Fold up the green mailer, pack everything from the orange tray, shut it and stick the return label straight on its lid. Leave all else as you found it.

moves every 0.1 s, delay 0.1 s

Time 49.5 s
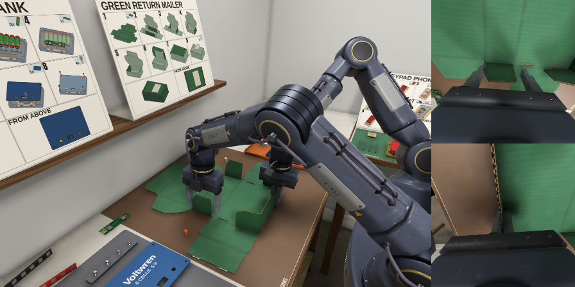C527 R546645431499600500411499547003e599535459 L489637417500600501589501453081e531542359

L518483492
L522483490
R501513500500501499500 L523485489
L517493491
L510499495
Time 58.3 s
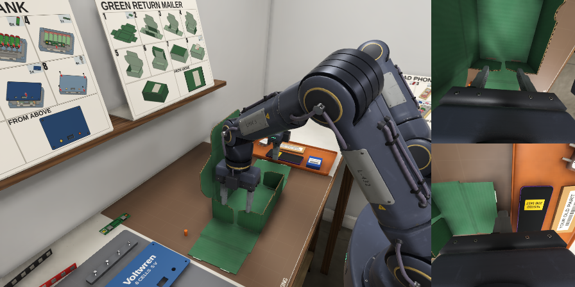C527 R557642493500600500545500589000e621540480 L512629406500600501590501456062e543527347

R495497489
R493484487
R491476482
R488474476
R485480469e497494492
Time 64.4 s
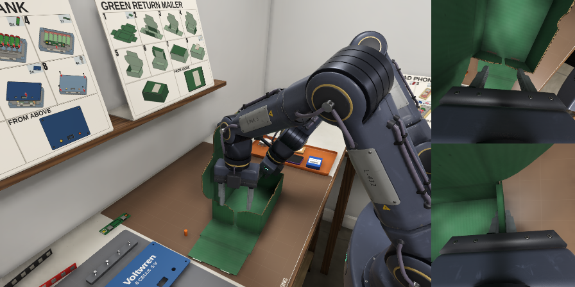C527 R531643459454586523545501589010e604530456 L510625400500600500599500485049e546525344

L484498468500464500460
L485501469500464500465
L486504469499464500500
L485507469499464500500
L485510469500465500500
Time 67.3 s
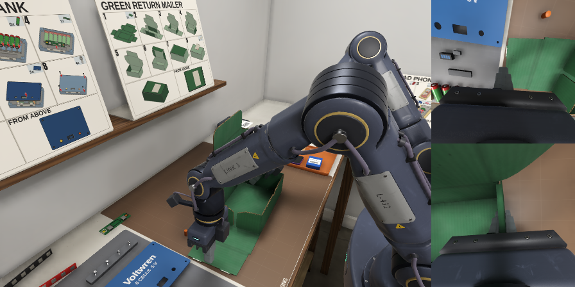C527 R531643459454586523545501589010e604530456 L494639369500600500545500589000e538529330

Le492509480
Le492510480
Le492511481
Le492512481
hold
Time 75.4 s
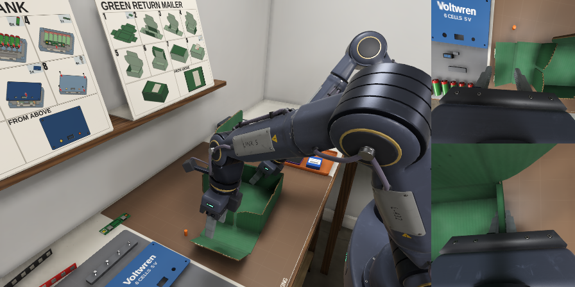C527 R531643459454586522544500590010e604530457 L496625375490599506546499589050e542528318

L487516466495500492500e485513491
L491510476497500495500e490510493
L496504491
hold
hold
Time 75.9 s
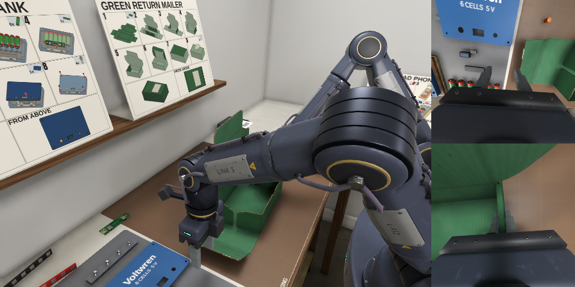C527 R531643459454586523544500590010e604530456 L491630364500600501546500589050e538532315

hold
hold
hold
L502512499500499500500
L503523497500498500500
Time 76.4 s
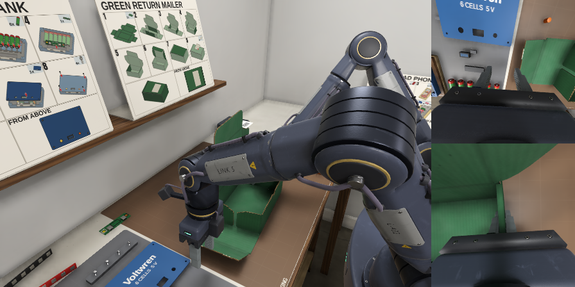C527 R531643459454586522544500590010e604530457 L491631364500600500546500589050e538532315

L503526497
L502520500
L502511504
L503502506
L504494509
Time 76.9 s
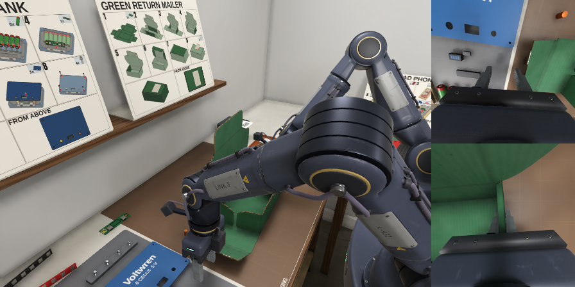C527 R531643459454586523544500590010e604530457 L492640364500600500545500589050e534535317

L506488511
L507483515
L509482518
L512484523
L513487527
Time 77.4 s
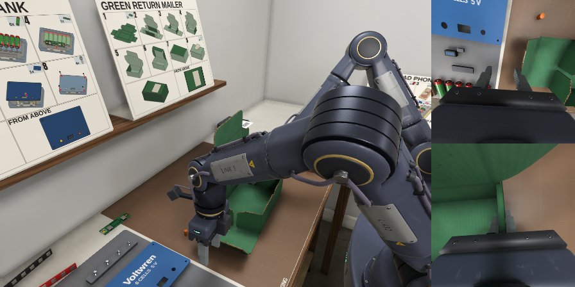C527 R531643459454586523544499590010e604530456 L495634370500600500545500589050e536533319

L514484528
L513480528
L515477531
L516478534500500500500
L512486525
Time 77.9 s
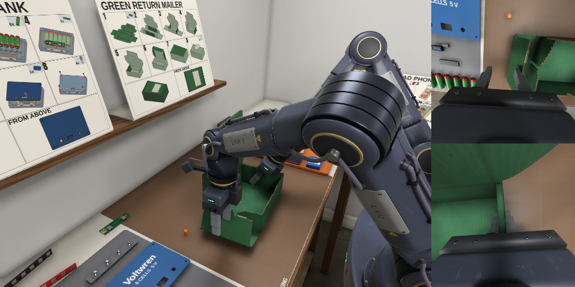C527 R531643459454586523544500590010e604530457 L504623387500600500545500589050e538530326

hold
hold
L500500500
hold
hold
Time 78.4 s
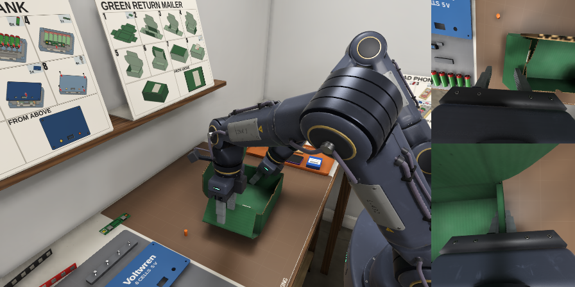C527 R531643459454586523544500590010e604530456 L505622389500600500545500589050e538529327

hold
L504499509500500500516e496503503
L509498518
L512500526
L514503530
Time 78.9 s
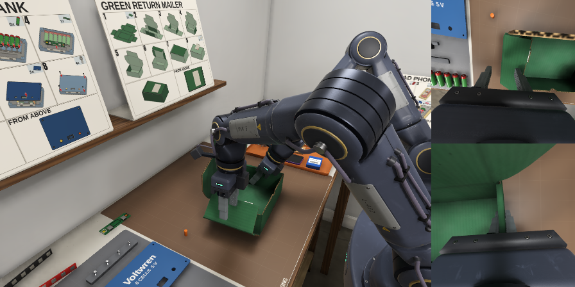C527 R531643459454586523544500590010e604530456 L508621395500600500545500589065e537530330

L516511533
L515516532500500501484
L508516523502500504500
L501512512504500508500
L496507507506500510500
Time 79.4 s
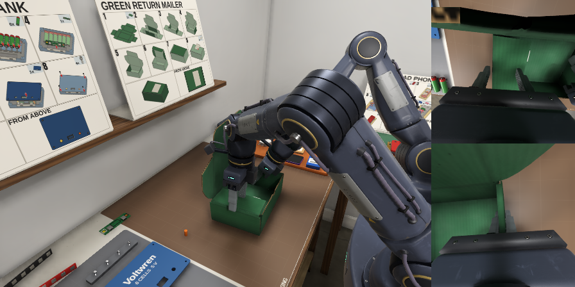C527 R531643459454586522544500590010e604530457 L513627408494600502545500590050e535532340

L497504509506500511500
L495504509506500511500
L494504506505500511500
L493507504505500512500
L492510503506500514494e506496506
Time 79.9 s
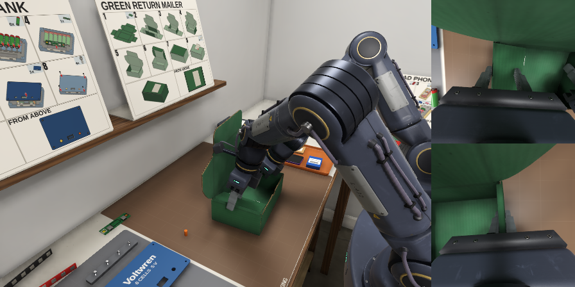C527 R531643459454586523544500590010e604530457 L511630411475596512545500590050e539529341

L492513503507500514500
L492514502506500513482
L493514502506500512500
L495517504506501510490
L496516501504500506487
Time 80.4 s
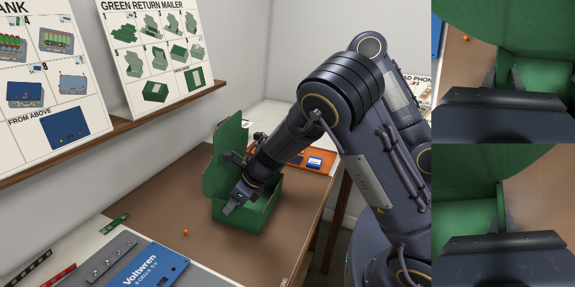C527 R531643459454586523544499590010e603530456 L506635411455587521544501590027e542528345

L499515501502500502474
L499513499
L499510500
L499509499
L498508497
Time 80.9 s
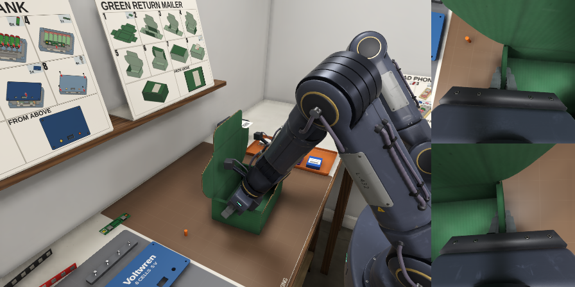C527 R531643459454586523544499590010e603530456 L505638409452584524545500589008e542528347

L498508497
hold
hold
hold
hold
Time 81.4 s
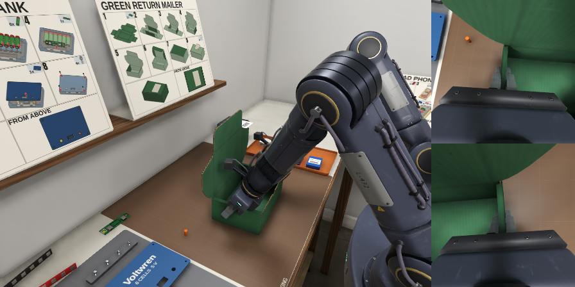C527 R531643459454586523544500590010e604530457 L505638409452584524545500589008e542528347

L498507497
L498509497500500499508
L498513497
L498517497
L498521497
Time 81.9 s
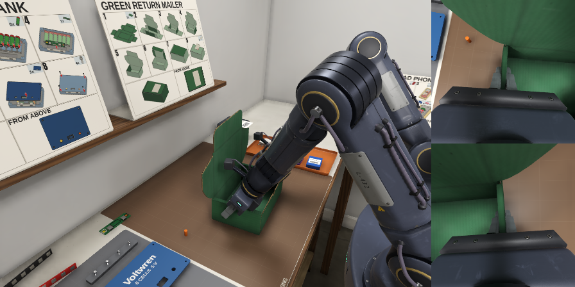C527 R531643459454586523544500590010e603530457 L505639409452584524545500589009e541528347

L497523497499500499508
L497518498500500499500
L497514498
hold
hold
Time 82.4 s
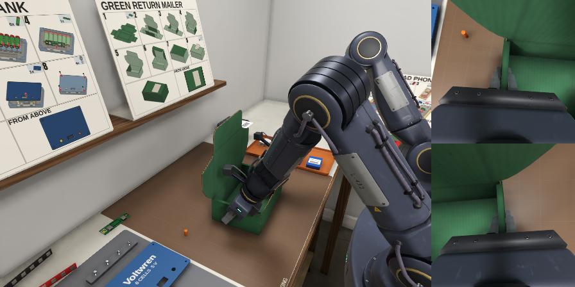C527 R531643459454586523544500590010e603530457 L505643409454586523545499590010e540530349

L496510498
hold
hold
R499503502501501502490 L496504498500500502490
R499499502500501502527 L496499498500500502527
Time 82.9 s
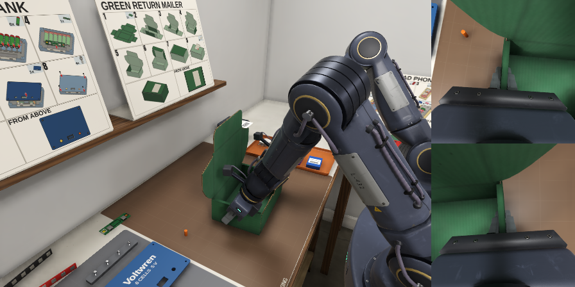C527 R531643459454586523545500589010e604530456 L505643409454586523545500590009e540530349

R498498502501501503500 L496498498
hold
R499498502
hold
hold
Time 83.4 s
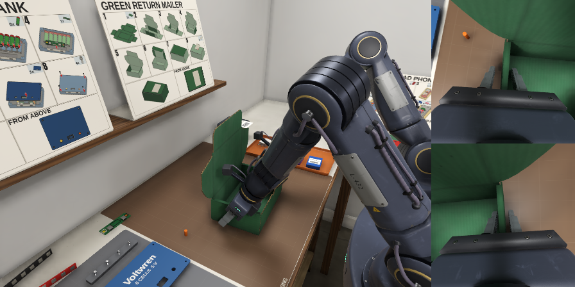C527 R531643459453585523545501589037e604530457 L505642409453585523545500590036e540530349

hold
hold
R500498501501500500500 L500498499
R504485499500500497500e513497508 L503487496499500498500e504495488
R507470496498500495500e527494515 L508473495497500495500e509489477
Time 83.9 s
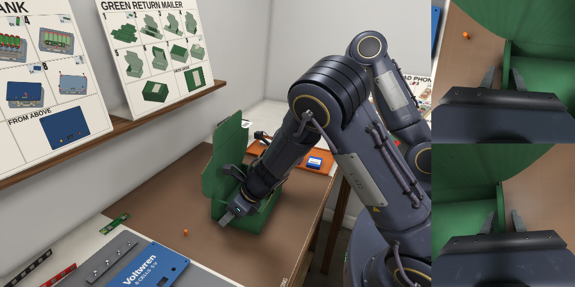C527 R531641459455586523545500589037e606530458 L505641408454586523545500590036e541529347

R511461494496500493500e532492514 L511464493496500493500
R514457495495500490500 L513460488495500490500
R517453500495499489500 L511456479494500487500
R524466516495499490500 L508461465494500486500
R532488537495500491538 L502471452494500485464
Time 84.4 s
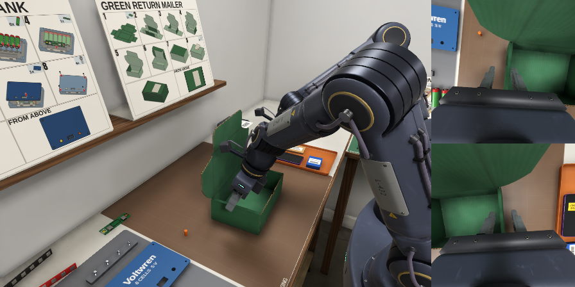C527 R539619460468594516545500589037e624525462 L510620399470594514544500590036e549522328

R536501551496500491500 L497476444493500485500
R538504555496500492500 L495476442492500485500
R538503554496500493500 L496476442492500485500
R538503553497500493500 L496477444493500485500
R538503553497500492500 L497484460495500489500
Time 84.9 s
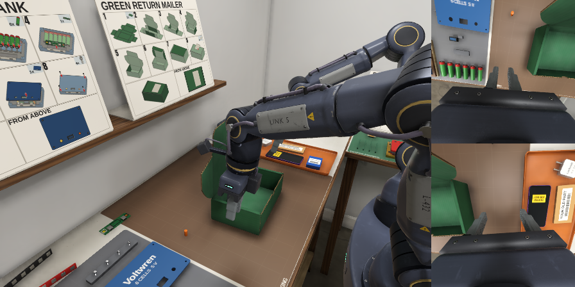C527 R556620484480598509545501589075e635525466 L508609373493600503545500589013e557520316

R538503554497500492500e511509514 L499492481
R537503553497500492500
R537503552497500492500
R536502551497500493500
R536502551497500493500
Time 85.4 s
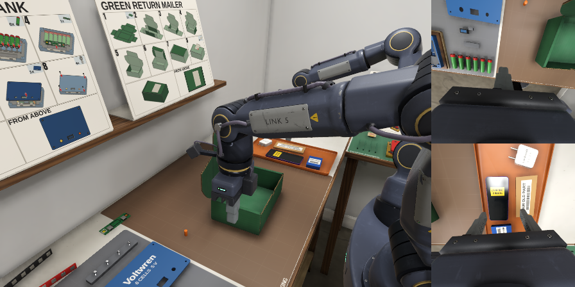C527 R576622512494600503545500590075e640530472 L507606366500600500545500589000e559520314

R525502535498500495500
R512501515
hold
hold
hold
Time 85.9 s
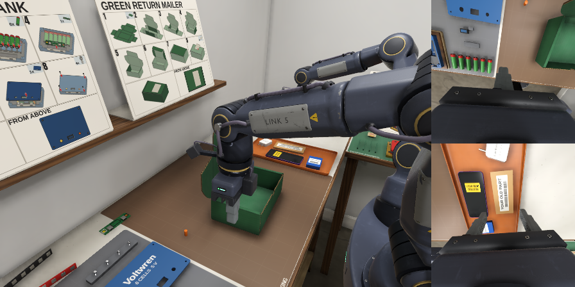C527 R585623524500600500544500590075e640534477 L507606366500600500545500589000e559520314

hold
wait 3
L500500498
hold
hold
hold
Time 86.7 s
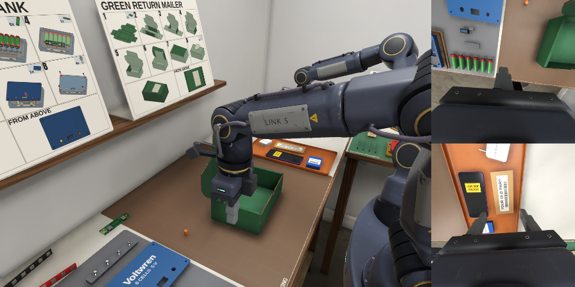C527 R585623524500600500545500590075e640534477 L507606366500600500545500589000e559520314

R495515502
R489532505
R488539506
R490536505e488521518
R494529502
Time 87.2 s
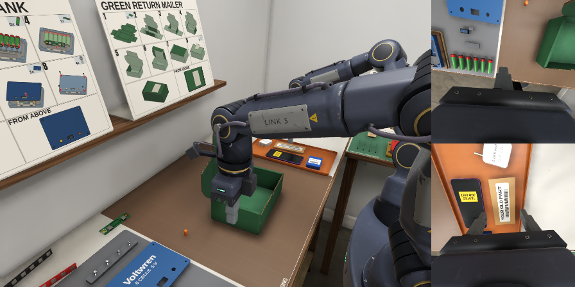C527 R581635526500600500545500590075e636539482 L507606366500600500545500589000e559520314

R498523501
R501516500
R501510500
R501504499
hold
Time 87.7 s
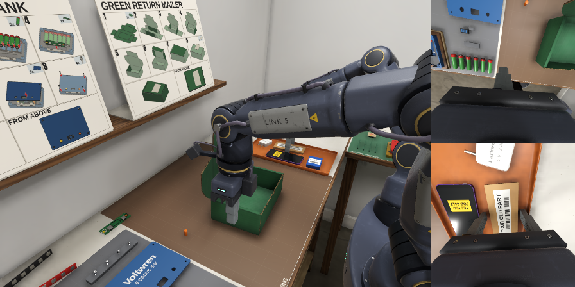C527 R579645527500600500545500590075e633545487 L507606366500600500545500589000e559520314

hold
R500499499500500500460
R500499499500500500460
R500499499500500500460
hold
R501499499500500500460
R501500500500500500490
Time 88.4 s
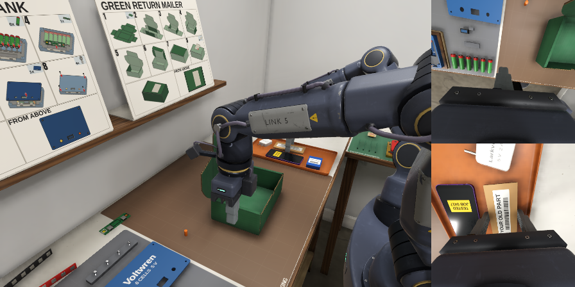C527 R579645527500600500545500590060e633545487 L507606366500600500545500589000e559520314

R501500500500500500490
R501500499500500500490
L501500499
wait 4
R501486499
R501472498
R503458493
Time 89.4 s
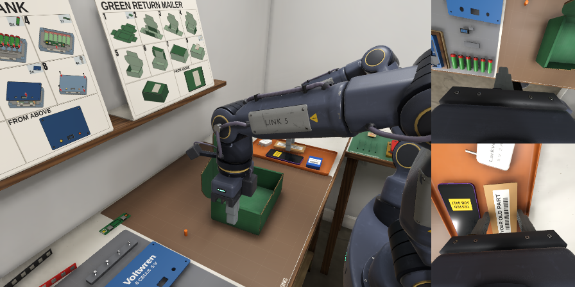C527 R580640526500600500545500590060e634542485 L507606366500600500545500589000e559520314

R504455485500499500500
R498459472500492500500
R488468459500484500500
R480479450500478500500
R476488449500477500500
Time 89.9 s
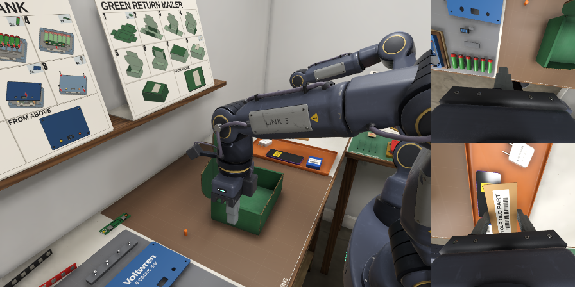C527 R576622511500600500526500596060e638532474 L507606366500600500545500589000e559520314

R473493447500476500500e493497495
R471496447500475500500
R470499447499475500500
R470501449499476500500
R469501449500475500500
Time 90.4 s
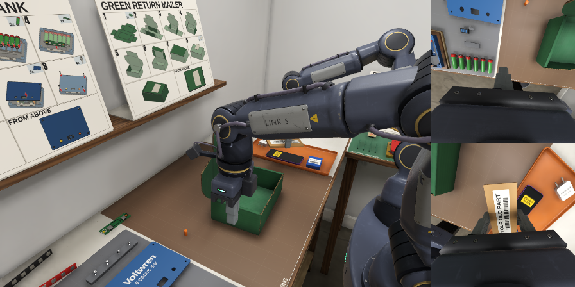C527 R560620484500600500482500598060e631531473 L507606366500600500545500589000e559520314

R470501450500476500500
R469501448500476500500
R470502450500476500500
R470501450500476501500
R470501450499476501500e464514496
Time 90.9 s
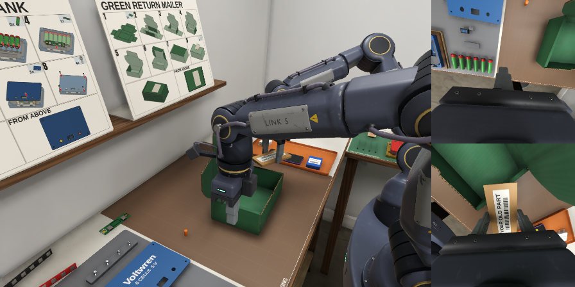C527 R543622458500600500442500581060e615535472 L507606366500600500545500589000e559520314

R470501450499476500500e462516494
R470502449500475500500e459517489
R470501449500475501500
R472501452500477501500
R483500470500486500500
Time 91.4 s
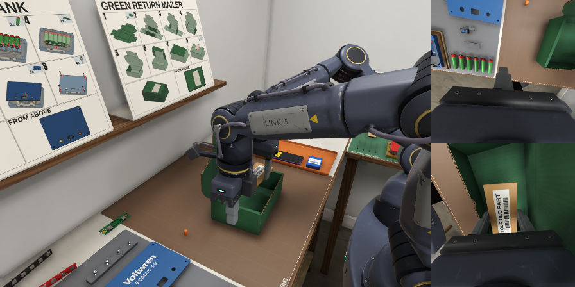C527 R528622435500600500415500552060e599541467 L507606366500600500545500589000e559520314

R494500488
hold
hold
hold
hold
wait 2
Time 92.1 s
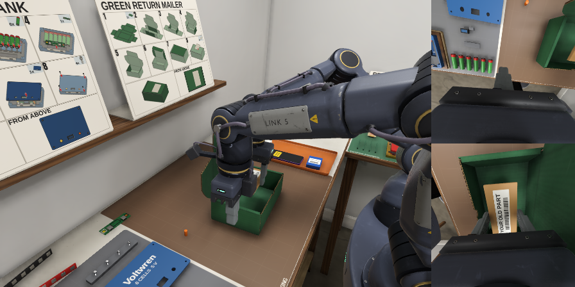C527 R525623430500600500411501545060e593544464 L507606366500600500545500589000e559520314

hold
R501499501
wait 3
R500517501
R500534503
R499540503
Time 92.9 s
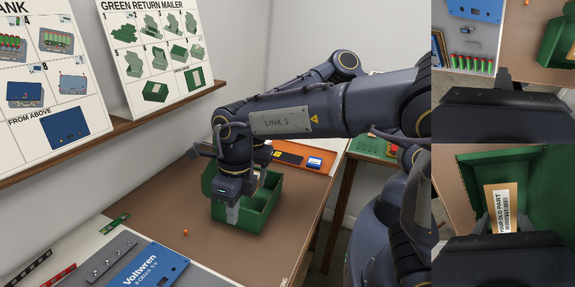C527 R525630430501600500411501545060e591546465 L507606366500600500545500589000e559520314

R499533501
R500528500e491514504
R501522500e493512504
R501516501
R501510500500500501516
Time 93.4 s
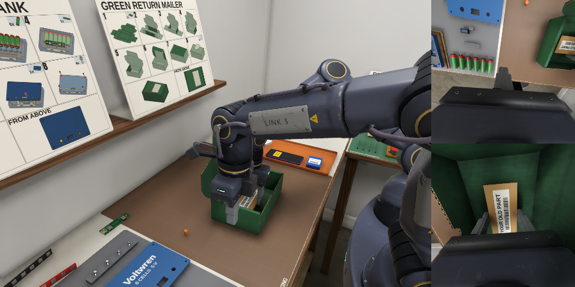C527 R524644431501600500411501545060e586553466 L507606366500600500545500589000e559520314

hold
hold
R501499500 L501499500
hold
hold
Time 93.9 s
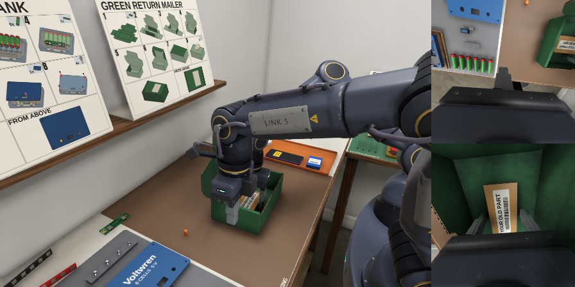C527 R524645431500600500411500545076e586553466 L507606366500600500545500589000e559520314

hold
hold
R503473500
R506450503500501500500
R514447515500509500500
R523464529500519499500
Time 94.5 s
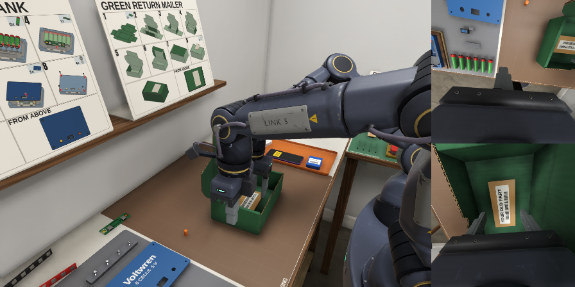C527 R526632432499600500411500546076e590548466 L507606366500600500545500589000e559520314

R530480543500527500500e540480515
R534491550500532500507e542483516
R537497554500534500500e543485513
R536497553500534500500
R536497553500533499500
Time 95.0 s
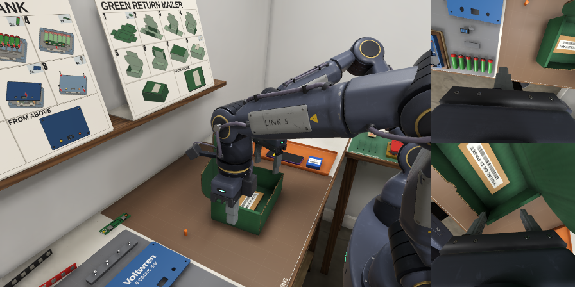C527 R544624458499600500452500588077e615535472 L507606366500600500545500589000e559520314

R536497554500534499500
R536498553500533500500
R537497553500533500500
R536497552500533500500
R535497553500533500500
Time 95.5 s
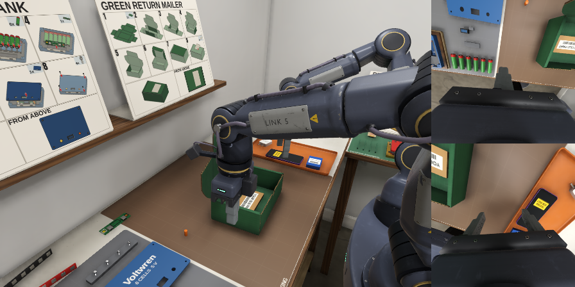C527 R563623485499600499511501599083e632530471 L507606366500600500545500589000e559520314

R536497554501533499500
R534497549501531499500e515500503
R521498530500520500500
R509499511
R501499500
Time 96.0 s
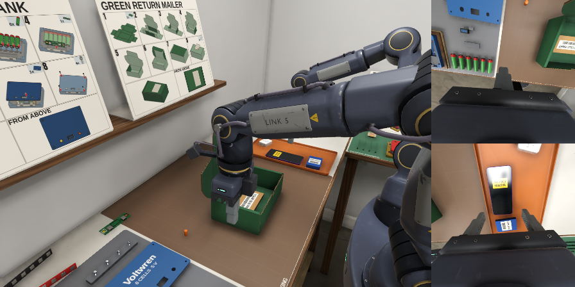C527 R576622505500600499551501586083e639529472 L507606366500600500545500589000e559520314

hold
hold
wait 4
R500500498
hold
hold
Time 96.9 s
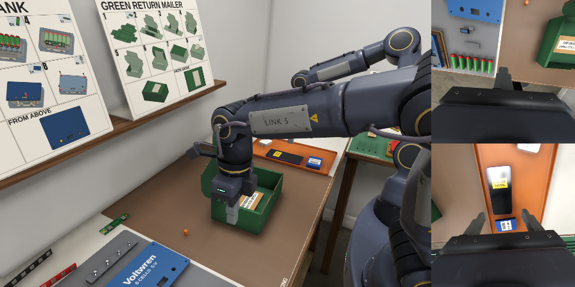C527 R576622504500600500550500586083e639529472 L507606366500600500545500589000e559520314

hold
R494515502
R488532505
R486539506
R489535505
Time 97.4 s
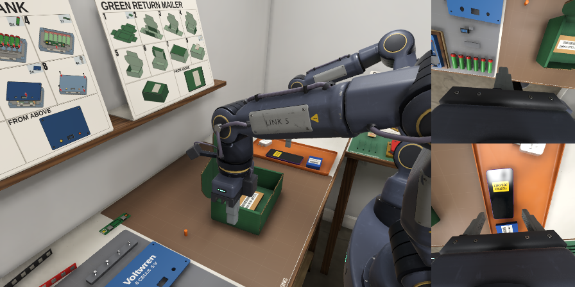C527 R573631506500600499550500586083e633535477 L507606366500600500545500589000e559520314

R494528502
R498523500
R500515499
R501510499
R501505500
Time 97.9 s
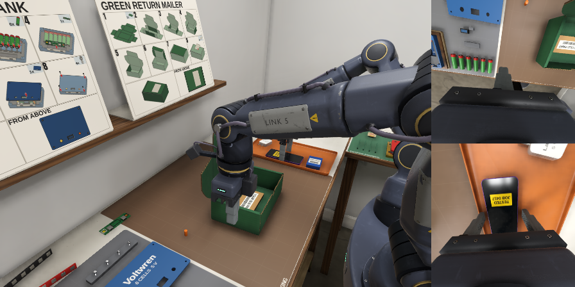C527 R570644507500600500550500586083e629540481 L507606366500600500545500589000e559520314

hold
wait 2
R500499499500500500460
R500499499500500500460
R500499499500500500460
hold
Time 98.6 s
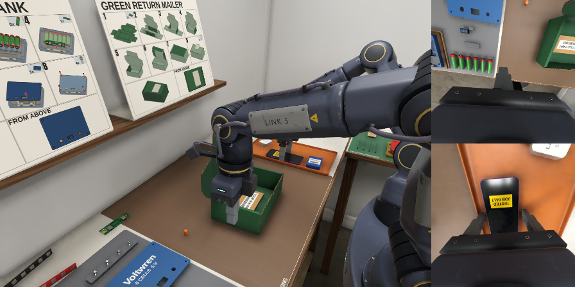C527 R570645507500600500550500586070e629540482 L507606366500600500545500589000e559520314

R501499500500500500460
R501500499500500500490
R501499499500500500490
R501499499500500500490
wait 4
R501486499
R501471498
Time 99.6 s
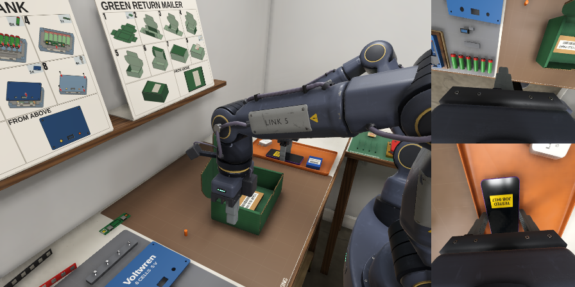C527 R570645507500600500550500586070e629540482 L507606366500600500545500589000e559520314

R504458494
R505454486500502500500
R496462472500511500500
R484476459500521500500
R474489451500527500500e487493488
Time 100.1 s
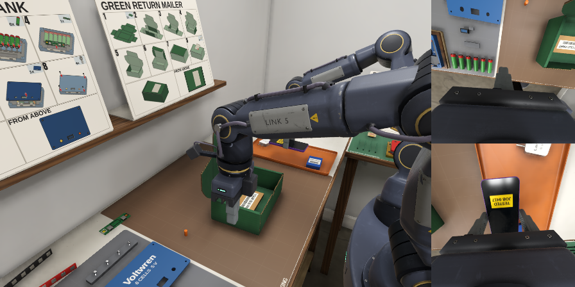C527 R571627501500600500556500583070e634531473 L507606366500600500545500589000e559520314

R470495449500529500500e480497491
R468498448500530500500e475499491
R468498448500530500500
R468498447500531500500
R469498449500531501500
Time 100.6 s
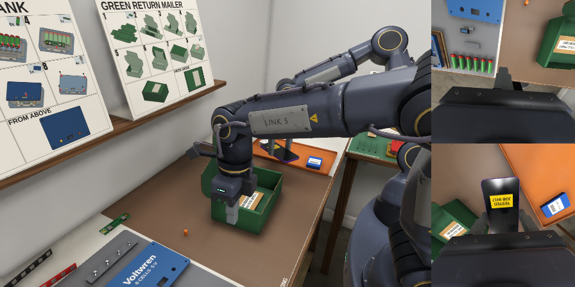C527 R553624472501600501592499540070e620528465 L507606366500600500545500589000e559520314

R469497450500530501500
R469497449499530501500
R469498449499530500500
R469498450500530500500
R468497448500531501500e467507473
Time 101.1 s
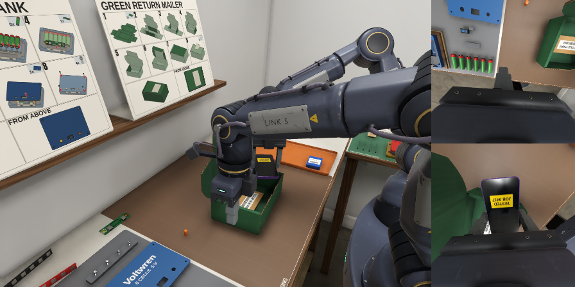C527 R538623449500600500600500492070e607529457 L507606366500600500545500589000e559520314

R470497451500528501500e470508474
R483498471500517501500
R495499490500507501500
R501499500
hold
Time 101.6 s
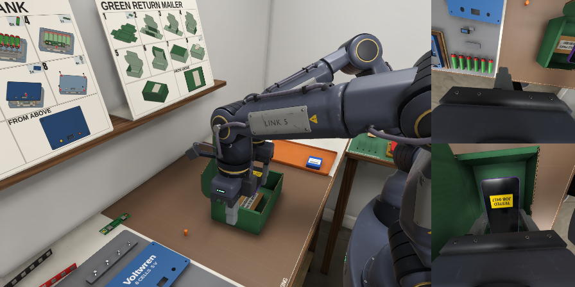C527 R526623430500600500589500455070e595531447 L507606366500600500545500589000e559520314

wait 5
R501499501
hold
hold
hold
R500522501
R499543502
